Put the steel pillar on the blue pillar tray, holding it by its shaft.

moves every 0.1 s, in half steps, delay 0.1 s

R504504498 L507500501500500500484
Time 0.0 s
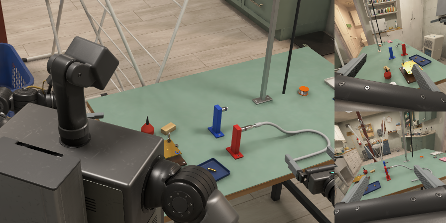C535 R593729530473506596596500527110e581765423 L453735600597507522518540410110e329740575

L516508501493498504500
L530514498489498508468
L549522495484498513500
L565532495478496518475
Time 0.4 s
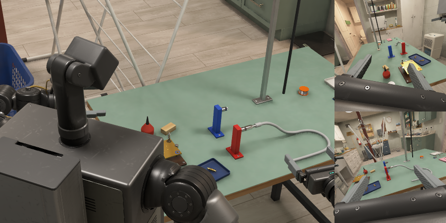C535 R593729530473506596596500527110e581764423 L458737600597513522517535408078e334743579

L573540493475494522500
L579546492475494525482
L581552491475494525500
L582556493474494523482
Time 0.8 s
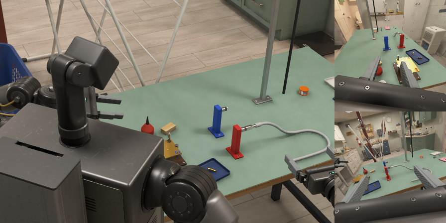C535 R593729530473507596596500527110e581764423 L473746598592531522516522404046e356746595

L584560492474496523500
L581562491474496523500
L575560492477496521500
L567556494481496519500
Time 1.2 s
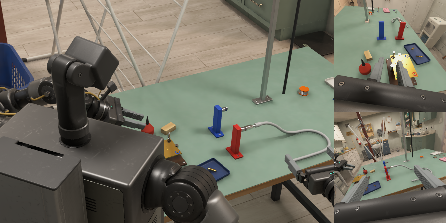C535 R593729530473506596596500527110e581764423 L489758597586548518516507402030e379746604

L554546496486496516500
L542536498490496512500
L527524499492498506500
hold
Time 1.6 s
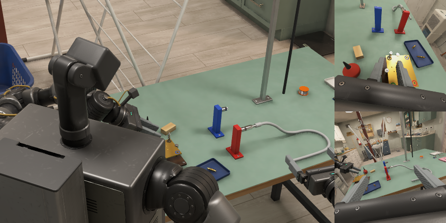C535 R594729529473506596596500527110e582764423 L498765595581557515518501402030e391747605

hold
L499504507
hold
hold
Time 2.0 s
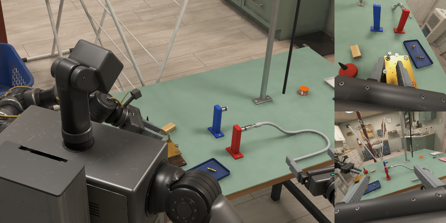C535 R594729529473506596596500527110e583764424 L499765595581557515518500402030e389747605

L506512511
L515522515
L523528517
L525528518
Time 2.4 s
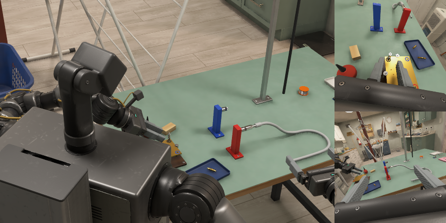C535 R594729529473506596596500527110e584764425 L501768597581557515518500402030e389750603

L523522513
L519516506
L514510502
L511506499
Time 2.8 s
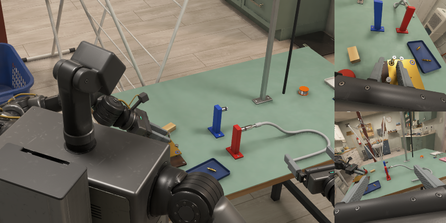C535 R593729530473507596596499527110e584764425 L504771599581557515518500402030e392753603

L508504498
L506504499
hold
L504502500500500500470
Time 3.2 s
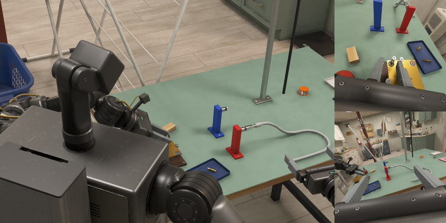C535 R593729530473507596596499527110e583764425 L505772598581557515518500402030e393753603

hold
hold
hold
hold
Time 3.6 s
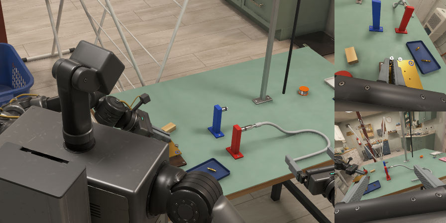C535 R594729529473506596596500527110e583764425 L505771598581557515518500402006e393753603

hold
L501504506500500500500
hold
hold
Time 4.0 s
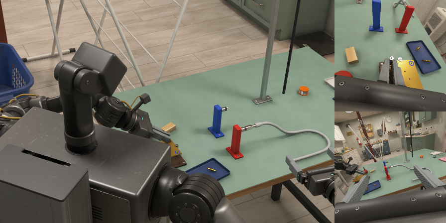C535 R594729529473507596596500527110e584764425 L505771598581557515518500402006e392753602

hold
hold
L501494506
L501484506500496500500
L503476505492490497500
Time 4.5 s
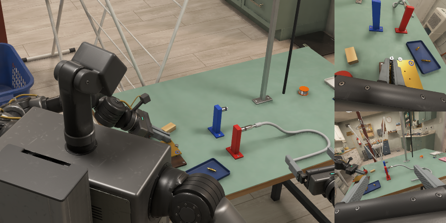C535 R594730529473507596596500527110e584764425 L505771598581558514518499402006e393752603

L506468503482478491500
L510460502470464486500
L516460496459450483500
L526454489448440478500
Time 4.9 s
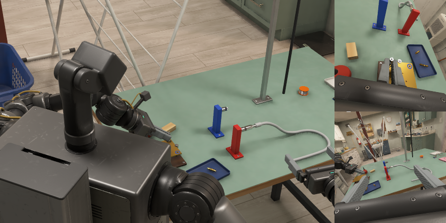C535 R593729530473507596596500527110e584764425 L505770598578560519535484408007e398750604

L535450481443436473500
L549446472442436472500e570444517
L565450468447434472500e576412524
L567486460447440480500e567396519
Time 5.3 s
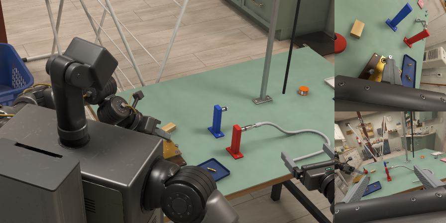C535 R591728531473507596596499527110e582764423 L508763596575560529564446445000e417737608

L541498467464460487500e527428513
R504502498
hold
L491508518
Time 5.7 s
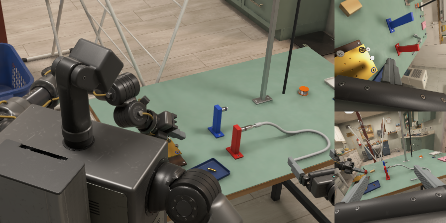C535 R595730527473505596596500527110e583764424 L516762588572561534569434472000e423728609

hold
R489500522 L492512523
hold
hold
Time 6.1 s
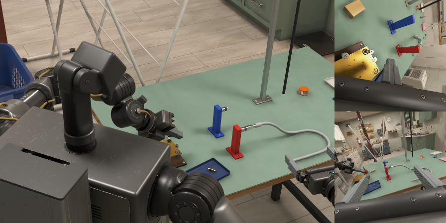C535 R592729531473507596596499527110e584764425 L513763591572561533569433473000e419730609

R513506491 L513500491
hold
hold
R508506494
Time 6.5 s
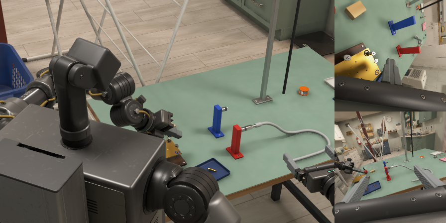C535 R593729530473507596596499527110e582764424 L514763591572561533569433473000e423728608

hold
hold
L499506507
L497508511
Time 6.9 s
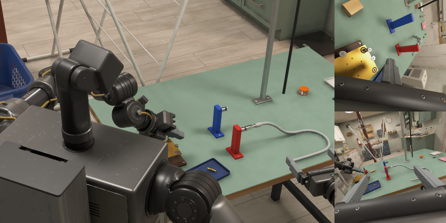C535 R594730528473506596596500527110e583764424 L515762589572561534569434472000e421729609

L494508514499500498530
R494500514 L487506518505508502500e486480507
L483500516516518505500e478474509
L481494510529530507500e457482513
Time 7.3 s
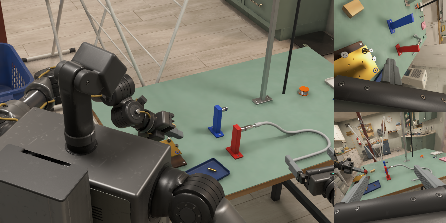C535 R593729530473507596596499527110e584764425 L513762591573560533569435468012e416729610

L476492510539542509500
L473494512545548513500
L469500514549552512500
R504504503 L471506518551552512500
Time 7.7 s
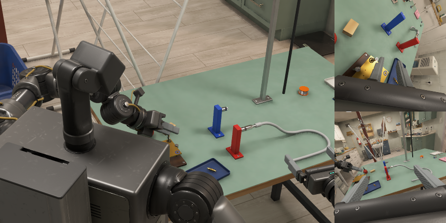C535 R593729529473507596596499527110e583764425 L507760593577557527558454433030e402732611

L472514519549552512500
L477518521547550512500
L482524521541544510500
L487524518531534508500
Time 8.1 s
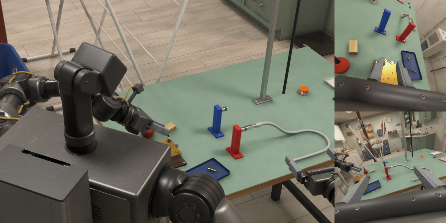C535 R594729529473507596596500527110e584764425 L502762596581556518531486406030e388737609

L491522514521522505500
L497514506511512503500
L501508502
hold
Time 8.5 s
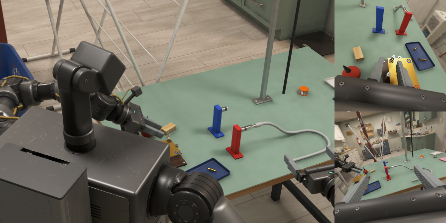C535 R593729530473507596596499527110e583764425 L499765598581556514518499402030e386738608

hold
hold
hold
hold
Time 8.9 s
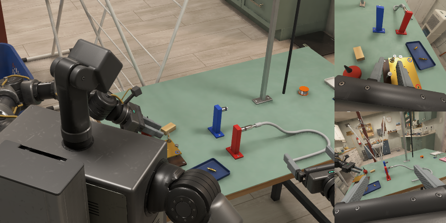C535 R593729530473507596596499527110e583764424 L499765599581556514518499402030e387738608

L509502495
L511502494
L509502495
hold
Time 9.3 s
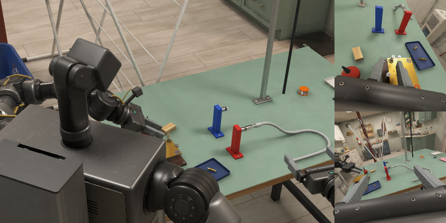C535 R593729530473507596596500527110e582764424 L500765598581557514518499402030e389738609

hold
hold
L511514503
L518524504
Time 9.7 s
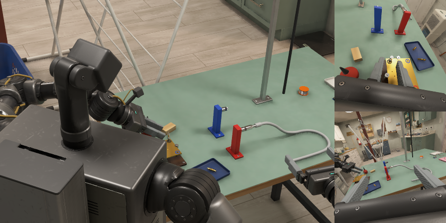C535 R593729529473506596596500527110e582764424 L500765597581557514518500402030e389738609

L521528505
L517524507
L513518507
L507512505
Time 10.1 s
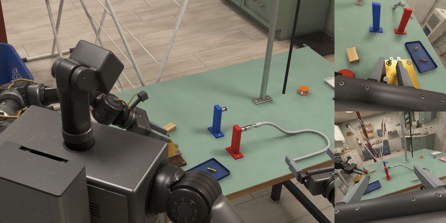C535 R594729529473506596596500527110e583764424 L504769597581557514518500402030e391742607

L505508504
hold
L501506506
hold
